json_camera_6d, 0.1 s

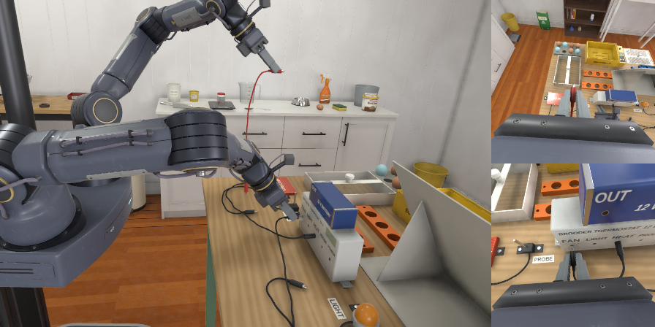R 125 139 939, 59 70 41, 18 38 -91, 10. L 80 -270 966, 64 66 39, 17 38 -91, 11. Base. Camera 524, 6 -93 -37
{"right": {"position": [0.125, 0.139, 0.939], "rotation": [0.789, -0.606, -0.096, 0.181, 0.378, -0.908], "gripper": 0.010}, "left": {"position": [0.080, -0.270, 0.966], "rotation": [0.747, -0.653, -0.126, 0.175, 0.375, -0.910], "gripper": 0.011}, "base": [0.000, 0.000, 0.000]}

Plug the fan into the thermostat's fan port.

{"right": {"position": [0.133, 0.139, 0.941], "rotation": [0.789, -0.607, -0.095, 0.181, 0.378, -0.908], "gripper": 0.000}, "left": {"position": [0.081, -0.270, 0.966], "rotation": [0.747, -0.653, -0.125, 0.175, 0.374, -0.911], "gripper": 0.000}, "base": [0.000, 0.000, 0.000]}
